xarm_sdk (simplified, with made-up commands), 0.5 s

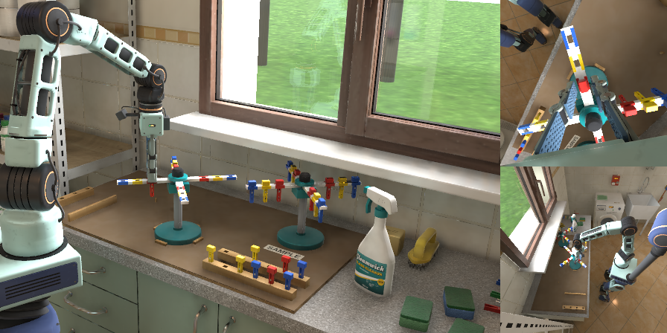R 424 159 1112, 0 1 -100, 43 90 1, 30. Base. Camera -347 -1251 1695, 59 74 -33, 79 -61 4
arm.set_servo_cartesian([423.7, 159.1, 1111.7, 179.6, -0.3, 154.8])
arm.set_gripper_position(185)
base.move(0.0, 0.0, 0.0)

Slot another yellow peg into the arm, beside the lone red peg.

arm.set_servo_cartesian([425.9, 141.2, 1153.6, 179.6, -0.2, 150.9])
arm.set_gripper_position(222)
